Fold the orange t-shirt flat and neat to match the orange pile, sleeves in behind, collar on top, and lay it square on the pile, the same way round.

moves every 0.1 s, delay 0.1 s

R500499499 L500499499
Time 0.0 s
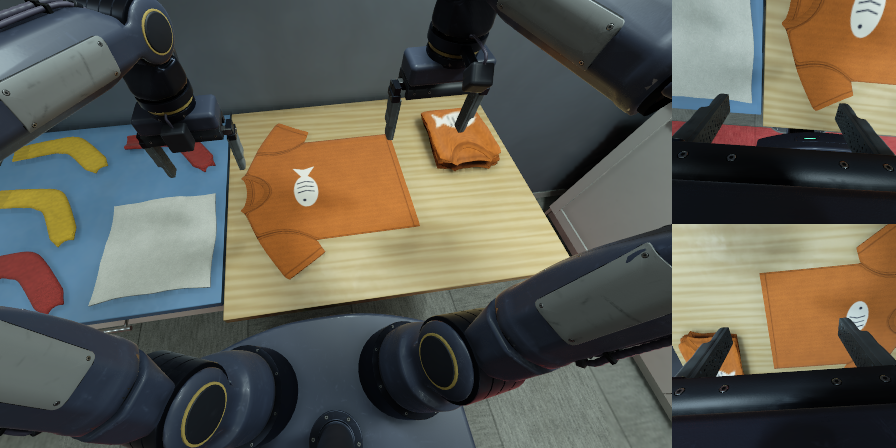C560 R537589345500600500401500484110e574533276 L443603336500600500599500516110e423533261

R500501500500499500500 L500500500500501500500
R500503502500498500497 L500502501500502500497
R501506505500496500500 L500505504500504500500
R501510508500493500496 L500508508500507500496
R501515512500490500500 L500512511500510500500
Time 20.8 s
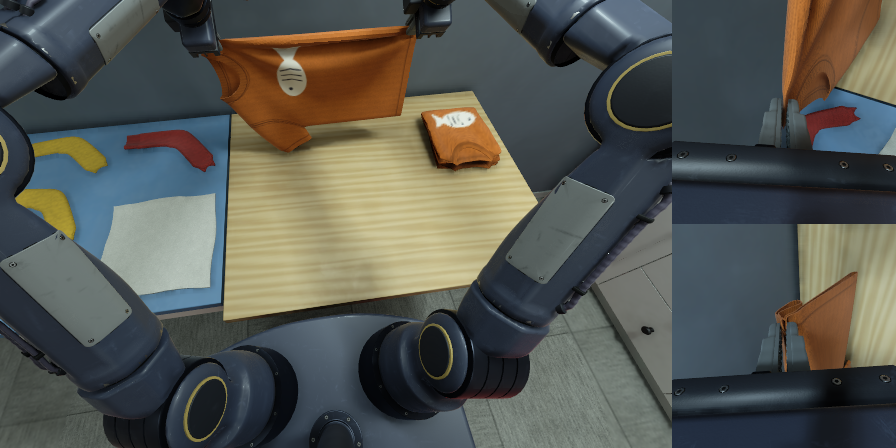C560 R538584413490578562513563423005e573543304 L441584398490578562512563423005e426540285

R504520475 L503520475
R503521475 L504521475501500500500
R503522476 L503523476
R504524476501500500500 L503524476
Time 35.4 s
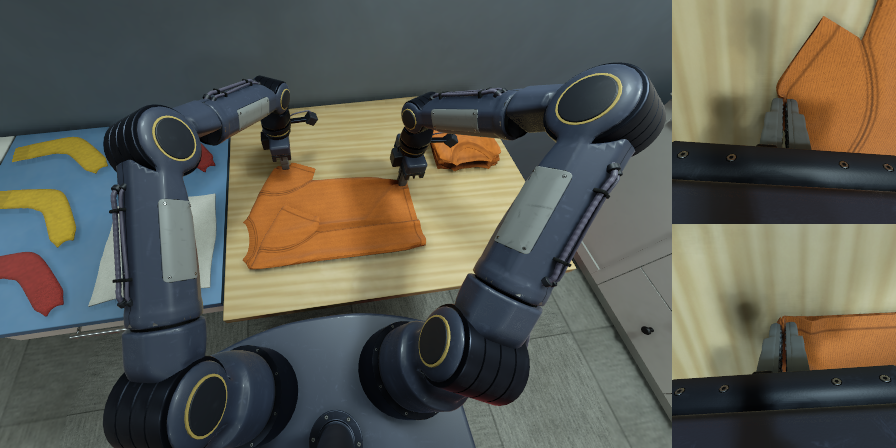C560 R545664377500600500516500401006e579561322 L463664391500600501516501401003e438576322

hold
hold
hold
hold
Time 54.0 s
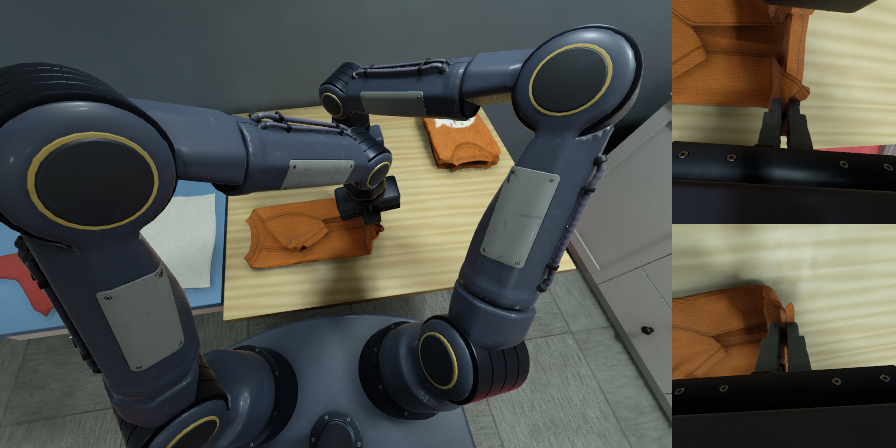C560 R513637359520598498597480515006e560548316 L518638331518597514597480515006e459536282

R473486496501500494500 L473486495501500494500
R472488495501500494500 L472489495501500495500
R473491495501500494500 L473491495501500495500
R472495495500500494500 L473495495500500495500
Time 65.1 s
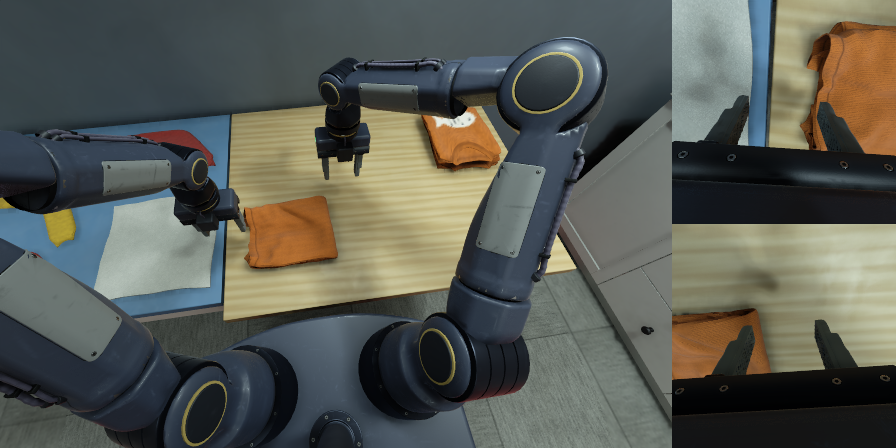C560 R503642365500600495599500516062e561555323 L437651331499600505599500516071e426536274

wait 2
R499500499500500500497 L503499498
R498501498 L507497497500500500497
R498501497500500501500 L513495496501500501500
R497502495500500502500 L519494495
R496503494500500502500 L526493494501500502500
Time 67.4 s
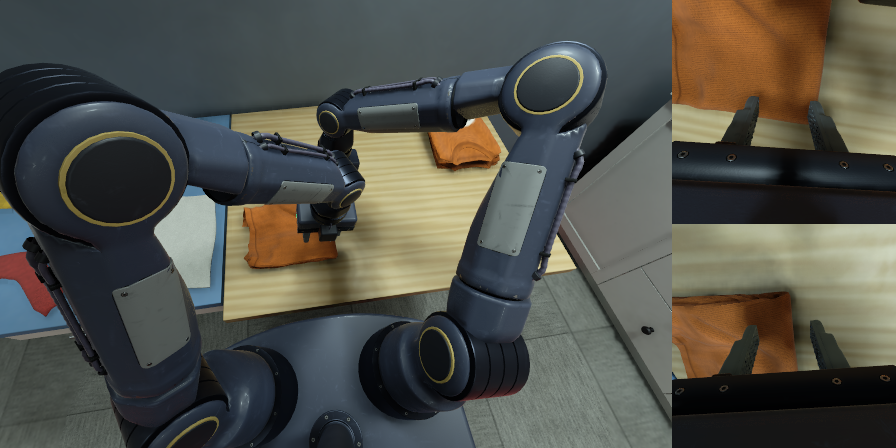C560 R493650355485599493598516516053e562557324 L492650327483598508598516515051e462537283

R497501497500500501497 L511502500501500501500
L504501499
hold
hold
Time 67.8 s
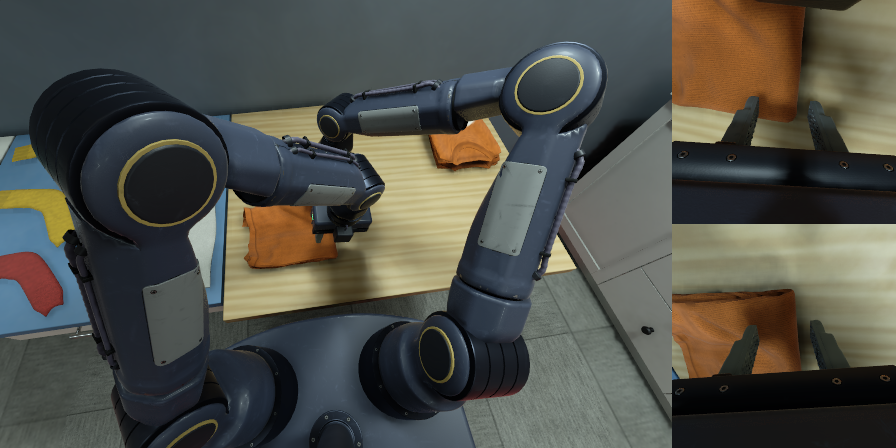C560 R492651355484598493597517516053e562557325 L497651327481598508597518516051e467539284

hold
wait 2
R500501499 L500501500
R500504499 L500504500
R500508499500500499500 L500507500500500499500
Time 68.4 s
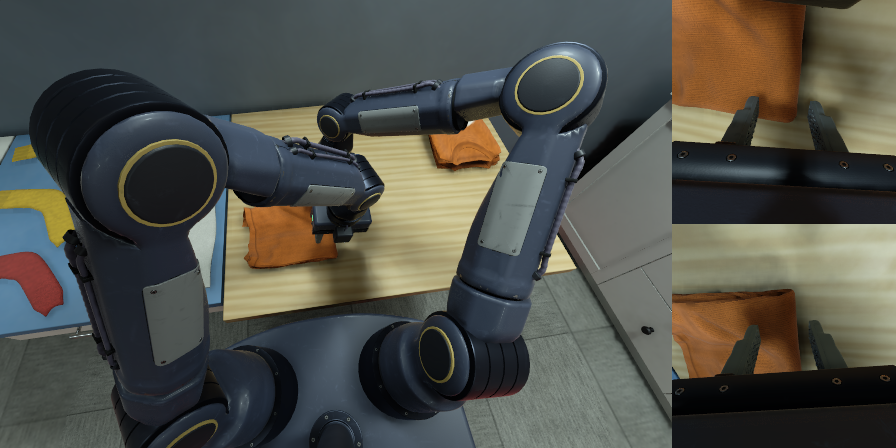C560 R492651355483598493597518516050e562557325 L497651327481598508597517516051e467539284

R499510499 L500509499
R499511499500500499500 L500510499500500499500
R499511499500500499500 L500512499500500499500
R499511499500500499500 L499512499500500499500
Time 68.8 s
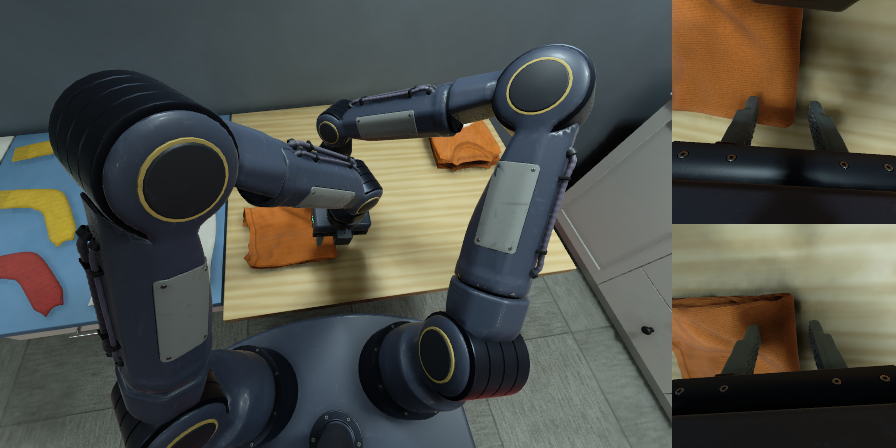C560 R492654355484598493597517516050e561559326 L497654327482598508597517516051e468540286

R499511499501500499500 L499511499
R500512499 L500511499501500499500
R500511499500500499500 L501510499501500498500
R499508499500500499500 L500508499
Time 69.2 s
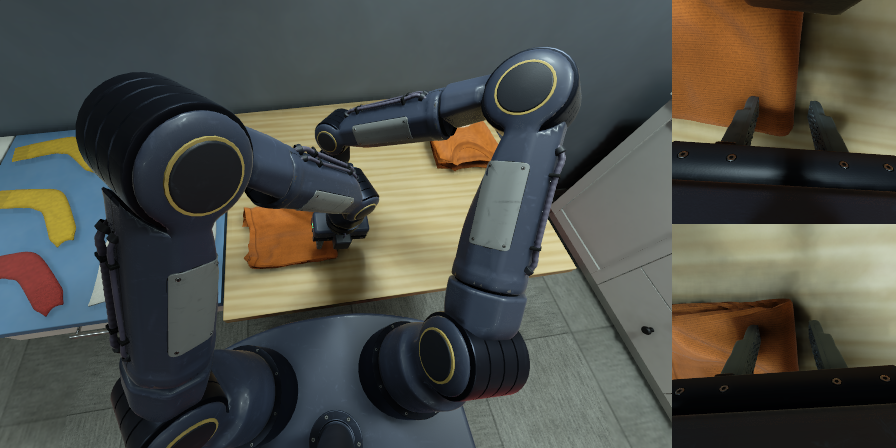C560 R492660354486599493598515516050e559560328 L497660327483598508598515516051e470542288

R499505499 L499505500
L500503500
R500501499
L500500499
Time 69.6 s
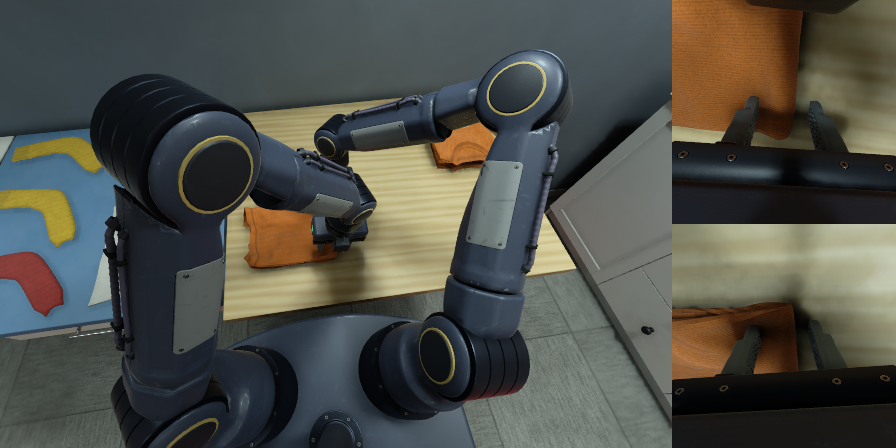C560 R492663355487599493598514516050e558562329 L498663327484598509598514516051e471543289

R500500499500500499497 L499500499500500500497
hold
hold
hold
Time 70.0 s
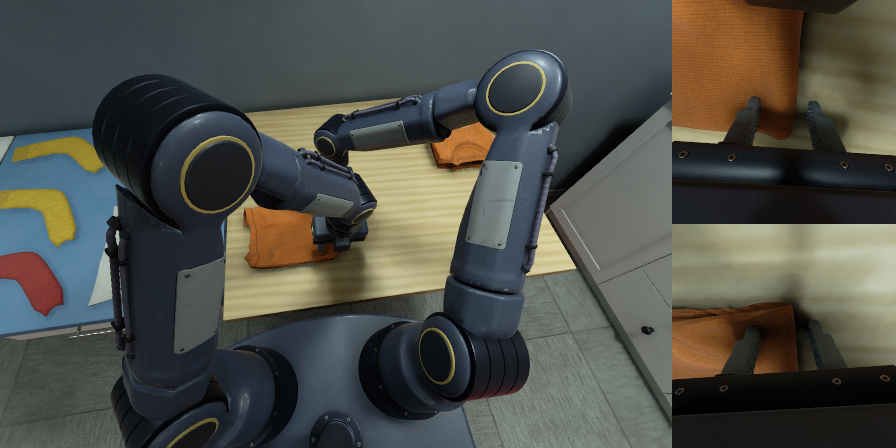C560 R492663355487599493598514516047e558562329 L497663327484598508598514516048e471543290

R499500499500500500497 L500500499500500499497
L499500499
R498500499500500500497 L498500499500500500497
R497500499 L497500499
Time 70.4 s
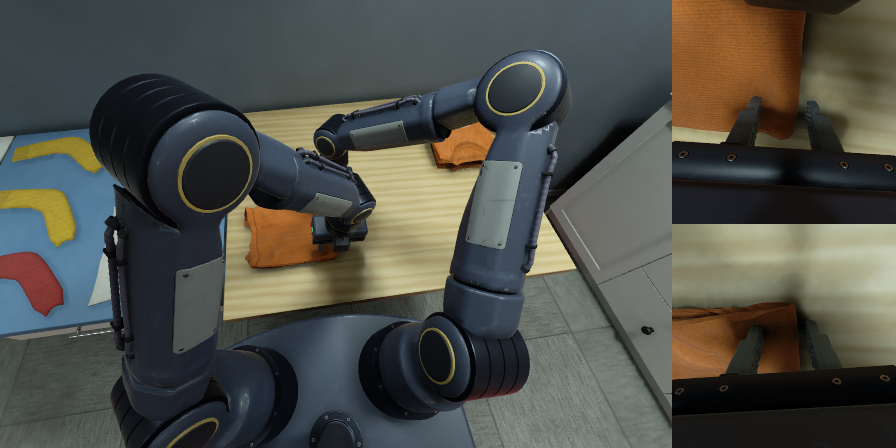C560 R492663354487599493598514516041e558562329 L497663327485598508598514516042e471543290

R497500499500500500497 L497500499500500500497
R497500499 L497499499
R497500499500500499497 L497499499500500499497
R496499499 L497500498
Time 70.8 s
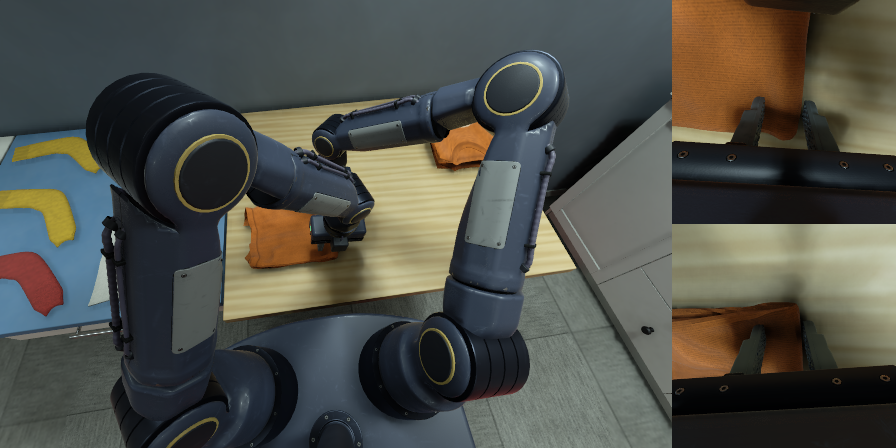C560 R491663354487599493598514516035e558562330 L496662327484598508598514516036e470543290

R496499499500500500497 L497500499500500500497
L497499499
R497500499501500500497 L497499499501500500497
R496500499 L496500499
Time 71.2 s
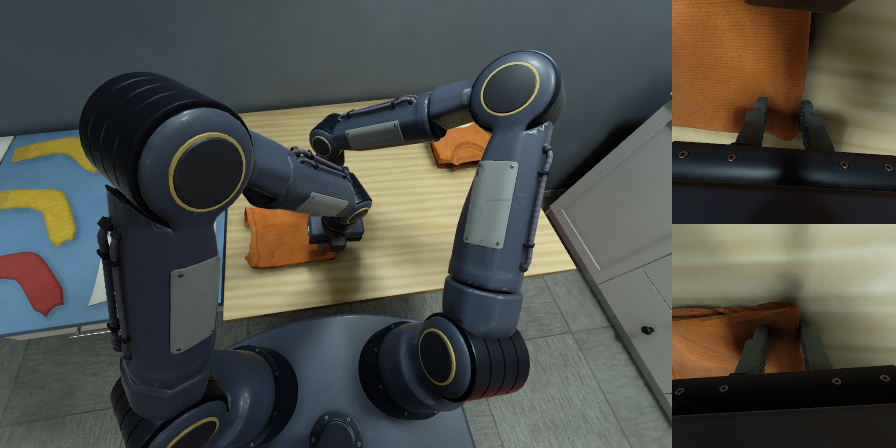C560 R490662354487599492598514516029e557562330 L495662327484598508598514516030e470543289

R496500499500500500497 L496500499500500500497
R497499499 L496500499
R497499499500501500497 L497500498500500500497
R496499499 L497500498
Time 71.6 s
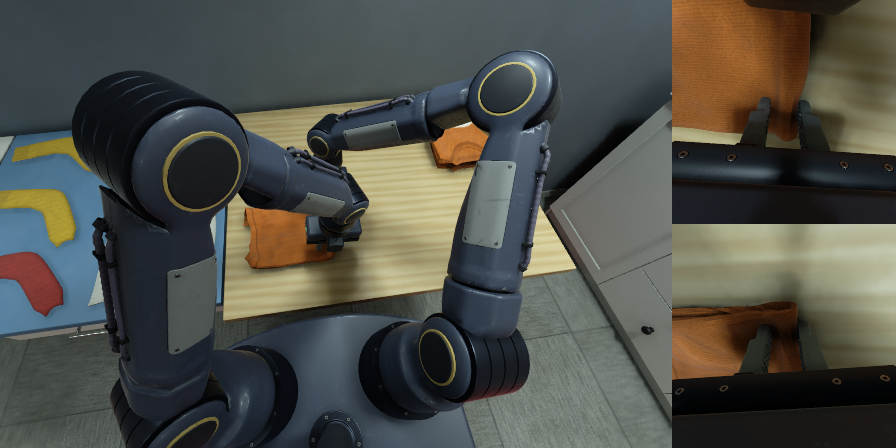C560 R489662354487599492598514516024e556562330 L494662327484598508598514516025e469542289

R496500499501500500497 L497500498500500500497
hold
R499500499500500500497 L498500499500500500497
L499500499
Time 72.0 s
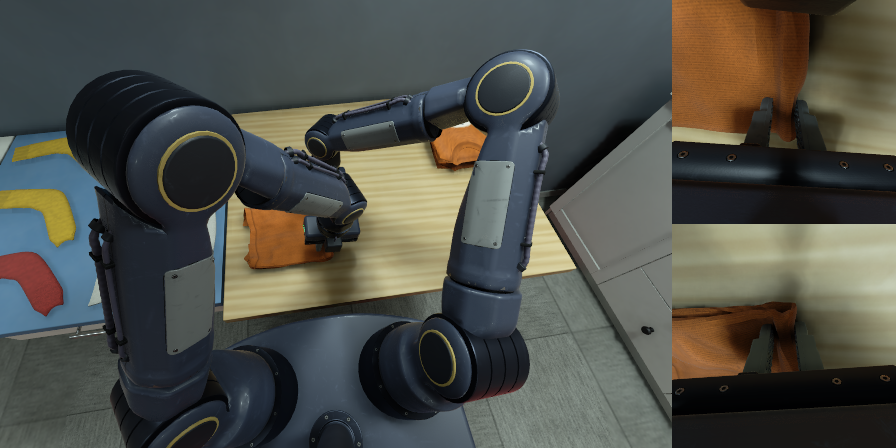C560 R488662354487599493598514516019e555562330 L493662327485598508598514516020e468542289

R500500499500500500497 L500500499500500500497
hold
R499500499500500500497 L500501499500500500497
hold
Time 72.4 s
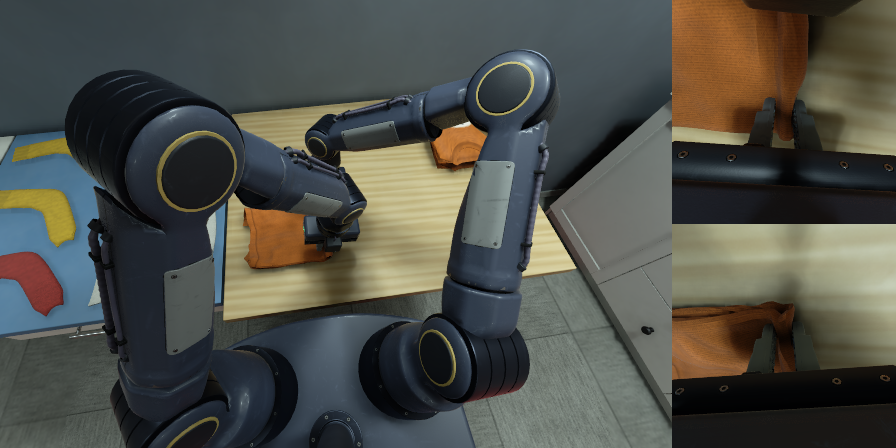C560 R488662354487599493598514516015e555562330 L493662327484598508598514515016e468542289

R500500499500500500497 L500501499500500500497
hold
R500500499500500500497 L501501499500500499497
hold
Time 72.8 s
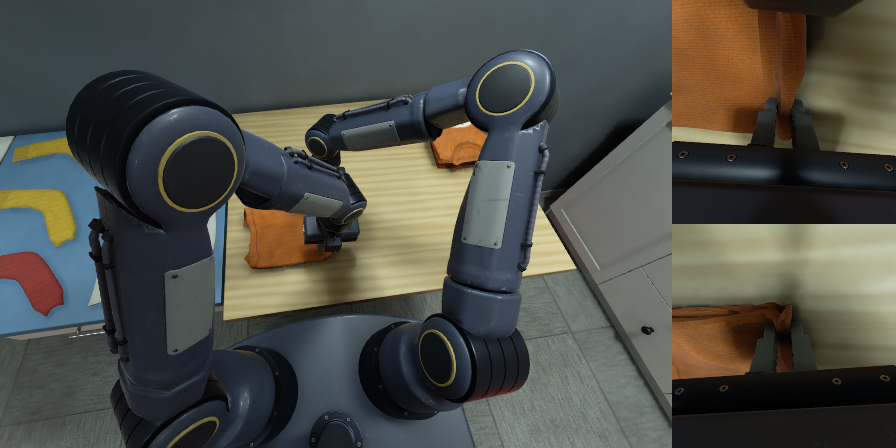C560 R488662354487599493598514516012e555562330 L493662327484598508598515515013e468542289

hold
R500500500500500500497 L500500499
R499497500500500499500 L500498499
R499494499 L500494499
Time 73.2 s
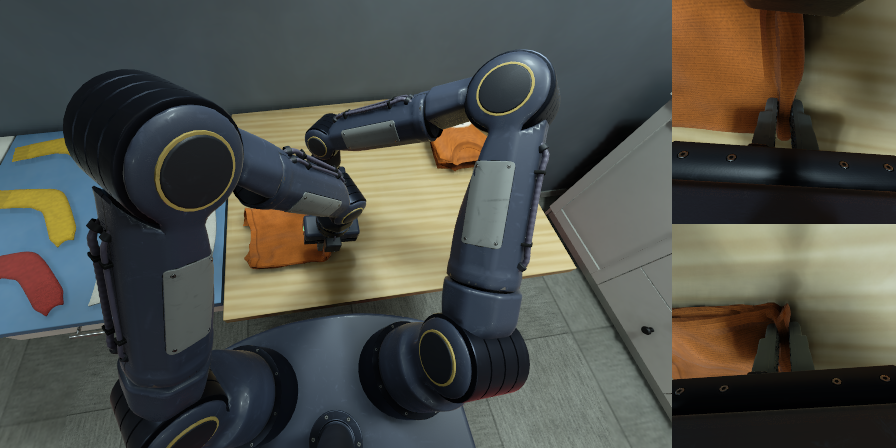C560 R488662354487599493598514516010e555562330 L493662327485598508598514515013e468542289

R498488499501500498500 L499488498500500498497
R498483499501500498500 L498483498501500497500
R495479498501500497497 L496480498501500497500
R495479498500500497500 L495479498501500497500
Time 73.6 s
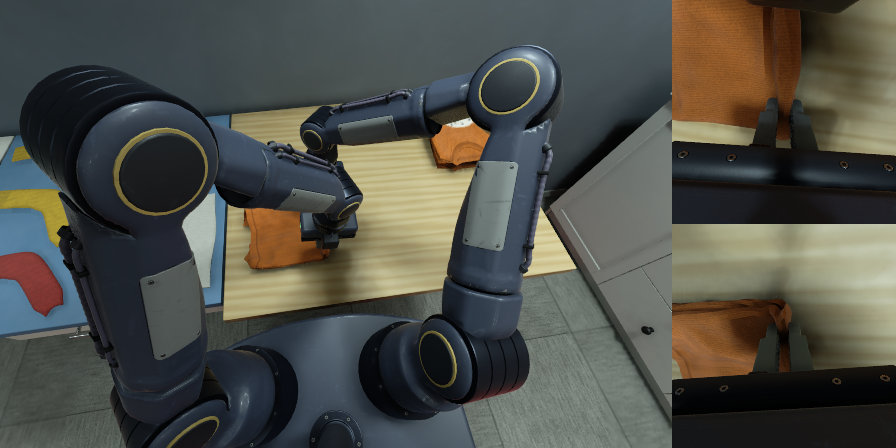C560 R487657354489599493598512516007e555560328 L492657326487599509598511516011e464539286

R493478498500500497500 L493478498500500497497
R492478498500500497500 L492478498500500497500
R490478498501500497500 L491478498500500497500
R490478498501500497500 L491479498501500497500
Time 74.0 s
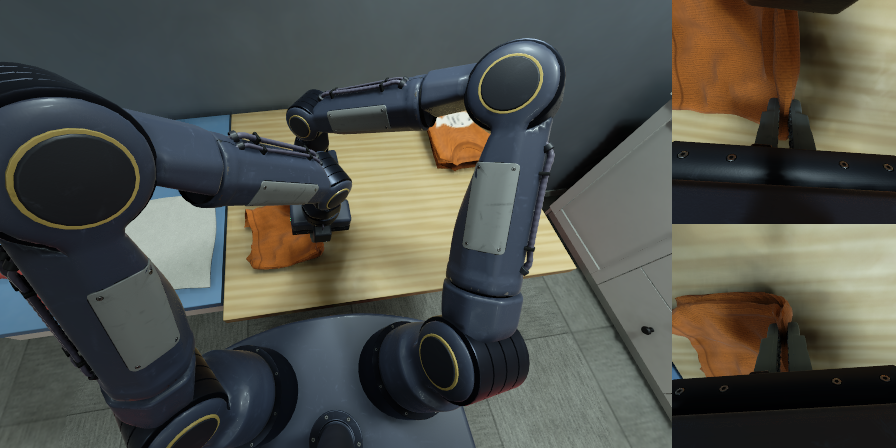C560 R484648353494600494598507516007e552557326 L490648326492599509599507516009e456536281

R489479498501500497500 L489479498501500497500
R488479497500500497500 L488480497500500497500
R488481497500501497500 L487481497500500497500
R488484497501500497500 L488483497500500498500
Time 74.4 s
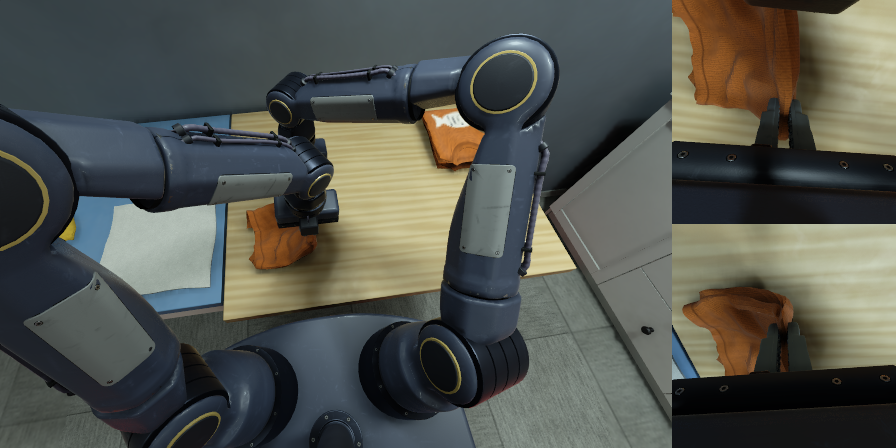C560 R480639352498600494599503516007e548554324 L485640325496599510599502516009e447533275

R491488498501500498500 L491488498
R494492499 L494492498500500499500
R497496499500500499500
R499498499
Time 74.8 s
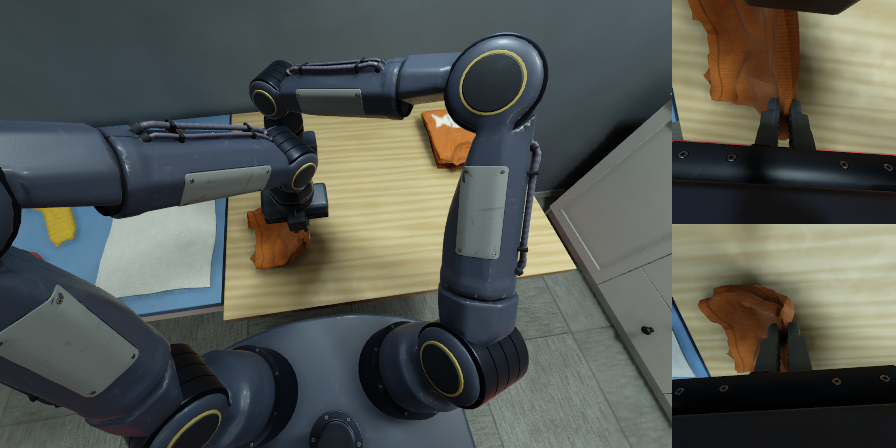C560 R476635352500600495599501516007e544553323 L482635325498599510599500516009e441531270

hold
hold
L500499499
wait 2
R500496499e500497501 L500496499e500496501
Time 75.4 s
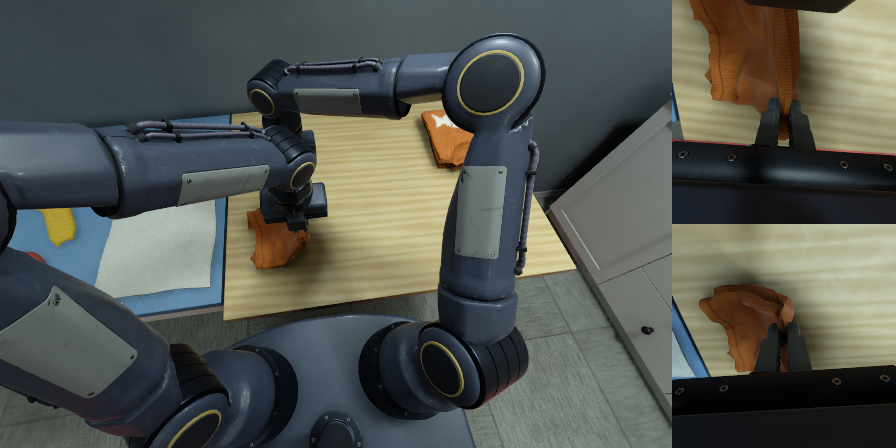C560 R476635352501600495599500516007e544554323 L482635325498599510599500516009e441531270

R500490499e500491501 L501489499e500490501
R500482499e500483501 L501482499e500483501
R500476499e500479500 L500476499e499479500
R500472499e500476499 L500472499e498477498
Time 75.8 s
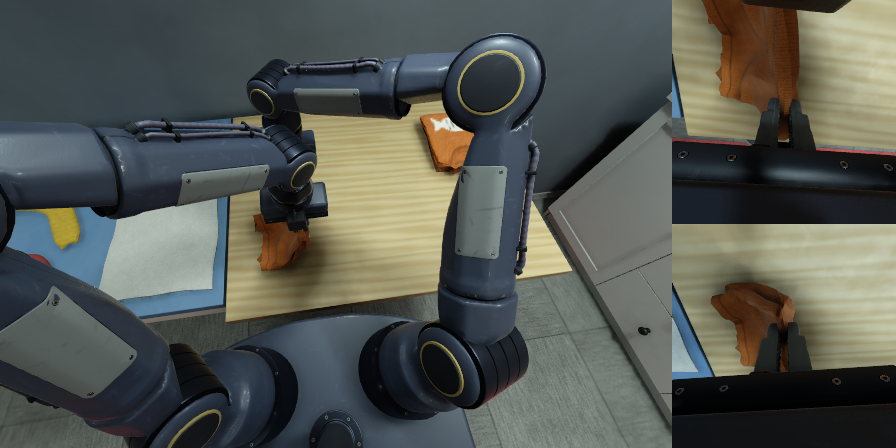C560 R476635352501600495599500516007e544555323 L482635325498599510599500516009e441533270

R500473499e500477499 L500473499e499478498
R500475499e500478500 L500476499e500478500
R500478499e500479501 L500478499e500478501
R500478499e500479501 L501478499e500478502
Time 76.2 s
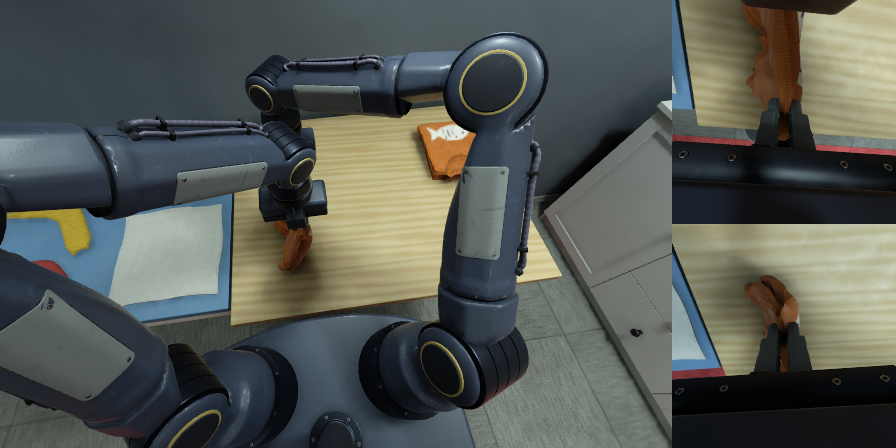C560 R476633352501600495599500516007e544554323 L482633325498599510599500516009e440532269

R501479499e500479501 L500479499e501478501
R501478499e500479500 L500478499e501479501
R500477500e500478500 L500477499e500479500
R500478499e499479500 L501479499e500479501
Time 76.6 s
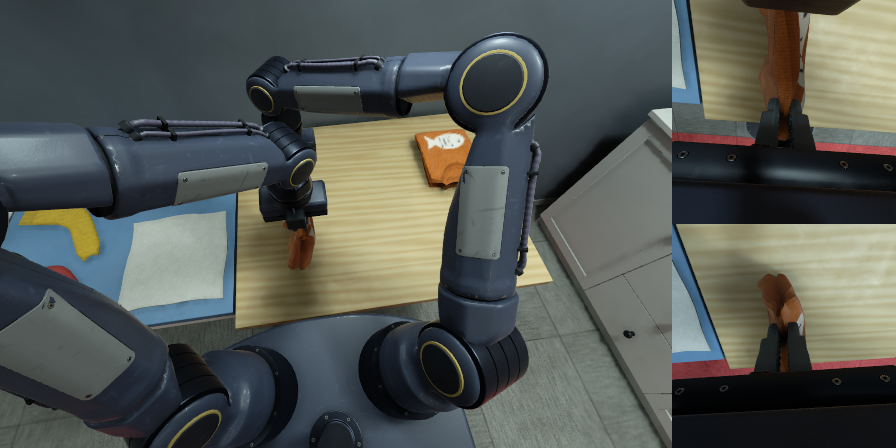C560 R476633352501600495599500516007e544554323 L482633325498599510599500516009e440532269

R500479499e500479501 L500479499e500479501
R500480499e500479501 L500480499e501478502
R500485499e499482503 L500485499e503480504
Re499490502 L500493499
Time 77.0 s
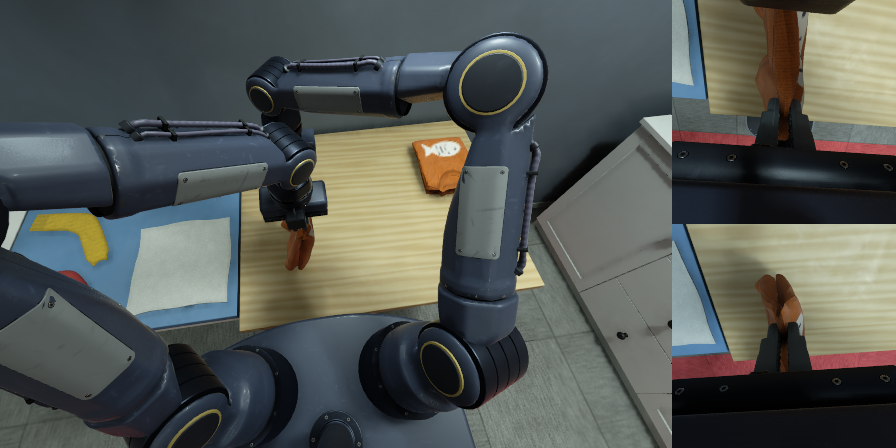C560 R476634352501600495599500516007e544554323 L482634325498599510599500516009e440532269

hold
hold
hold
R500498499
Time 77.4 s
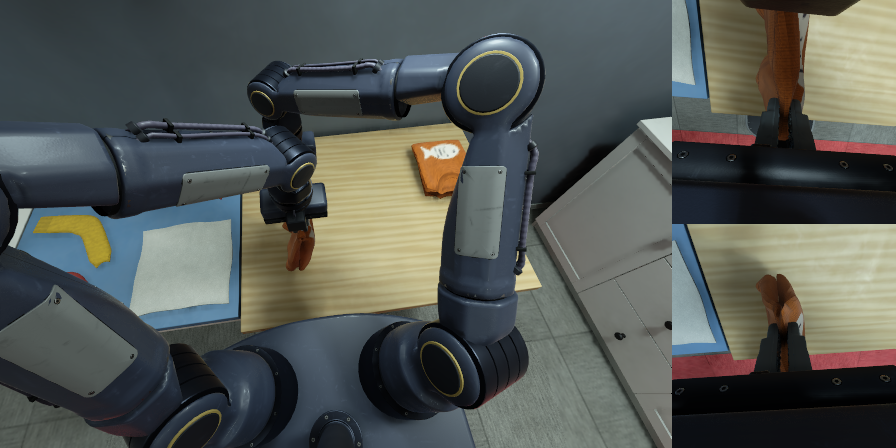C560 R476635352501600495599500516007e544554323 L482635325498599510599500516009e441531270

hold
hold
hold
hold
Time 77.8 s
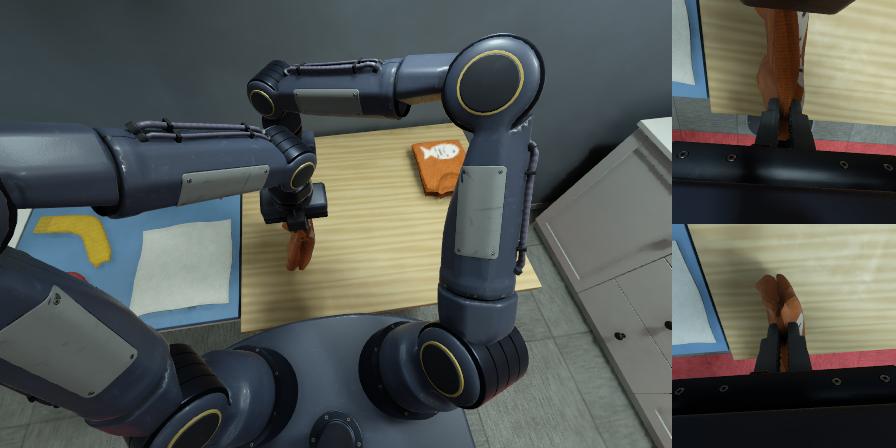C560 R476635352501600495599500516007e544554323 L482635325498599510599500516009e441531270

hold
hold
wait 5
R501499499500501500500 L500500499500501500500
R502498499500503500500 L500500498500502500500
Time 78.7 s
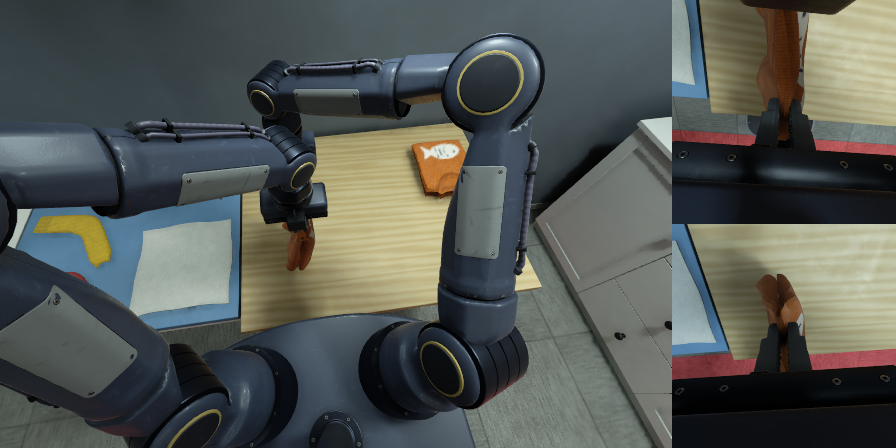C560 R476635352501600495599500516007e544554323 L482635325498599510599500516009e441531270

R504498499500505500500 L499500498500505500500
R505499499500507500500 L497499498501508500500
R506500499500510500500 L496499497500510500500
R508499498500513500500 L496499497500512500500
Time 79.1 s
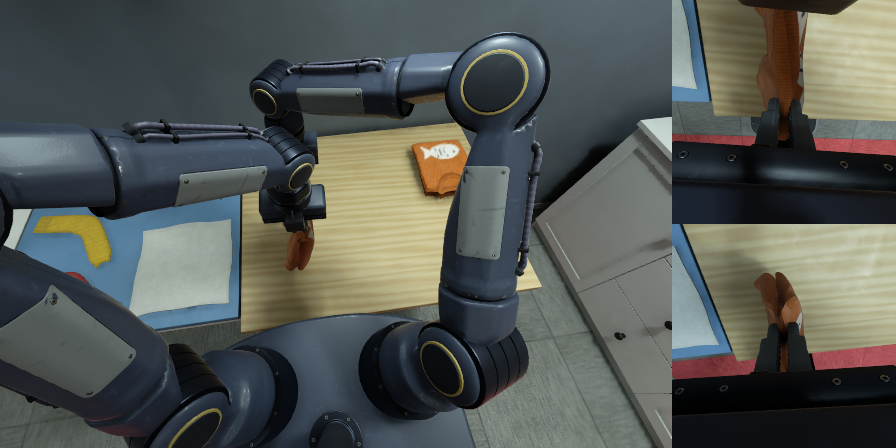C560 R477635352501600495600500510007e545553323 L481635325499599511600500509009e440531270

R509499498500514500500 L495499498500513500500
R510499497500515500500 L495499498500515500500
R510499497500516500500 L494499498500516500500
R511499496500518500500 L494499499500518500500
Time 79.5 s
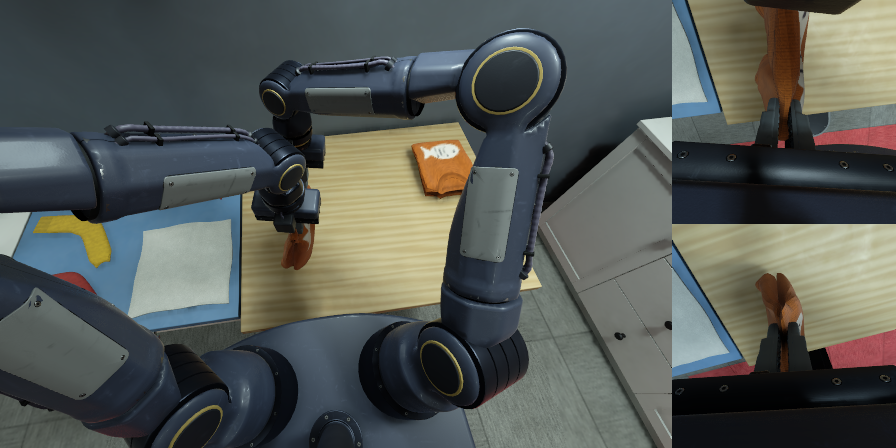C560 R481635351500600495600500490007e547551321 L479635324501599510600500491009e437532269

R511499495500518500500 L494499500500518500500
R511499495500518500500 L495500500500518500500
R511499495500517500500 L495500500500517500500
R511499494500517500500 L495499501500518500500
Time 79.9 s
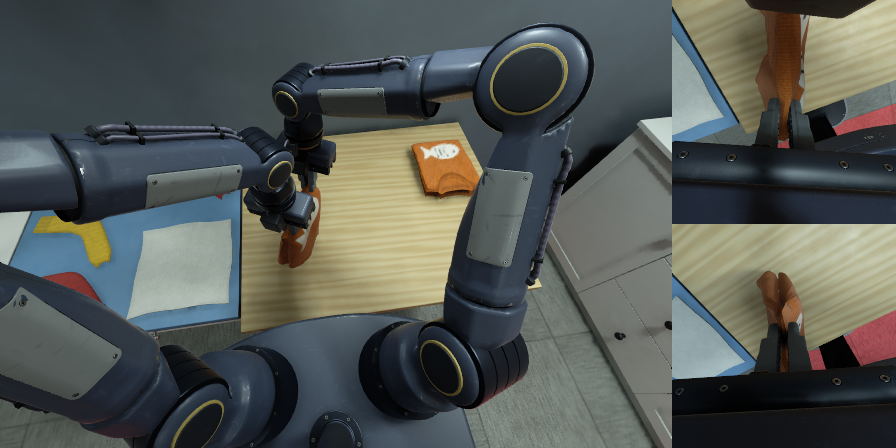C560 R485635350498600495594500466007e550548317 L477635324504599510594500466009e434532269

R510499494500517500500 L495499501501517500500
R510500493500518500500 L495499502501518500500
R509499493500518500500 L495499502500517500500
R510499492500518500500 L496499503500517500500
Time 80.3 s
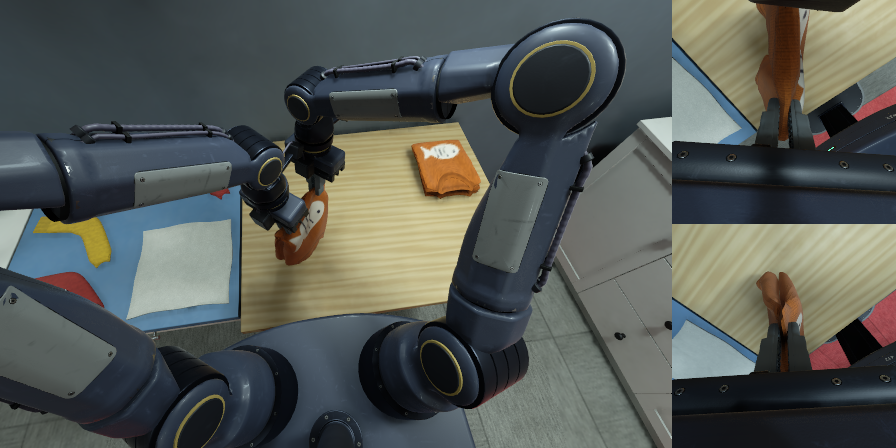C560 R489635348497600496583500444007e553545313 L474635325506599509583500444009e431533269

R509499492500517500500 L496500503500517501500
R509499491500517500500 L496500504500518501500
R508499491500517500500 L497499504500518500500
R507499491500517500500 L498499504500517500500
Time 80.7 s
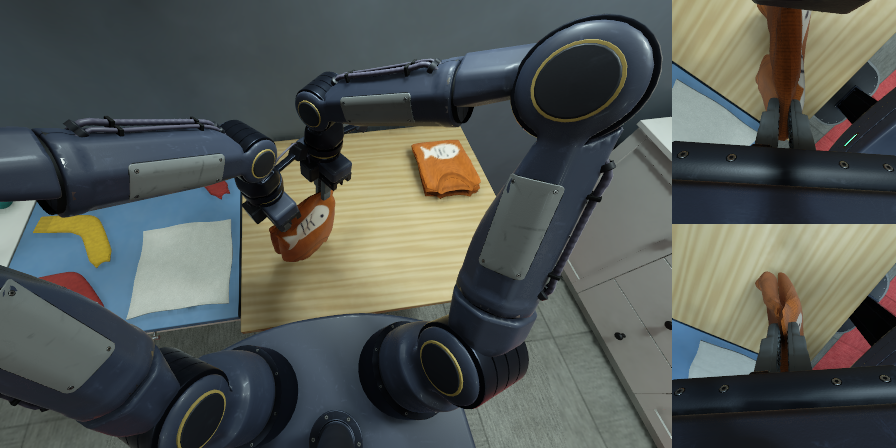C560 R493635345496600497566500425007e555542309 L473635327507599507566500425009e429533270

R507499491500518499500 L498499504500517500500
R507500490500517500500 L498500505500517500500
R506500490500517500500 L498500505500517500500
R506499490500516500500 L499499505500516500500
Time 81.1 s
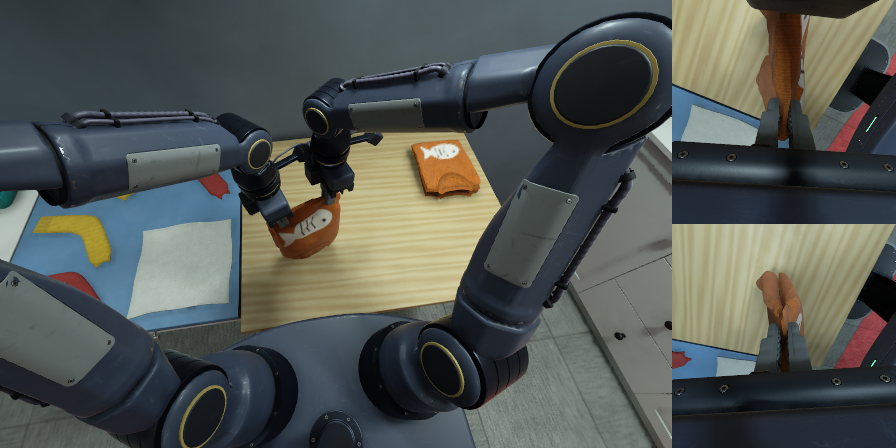C560 R496635342495600498546500411007e557540305 L472635329509599505546500411009e428534273

R505499491500515500500 L500499505501515500500
R504499492500513500500 L500499504501513500500
R503500493500511500500 L500500503500511500500
R502499494500509500500 L501499502500509500500
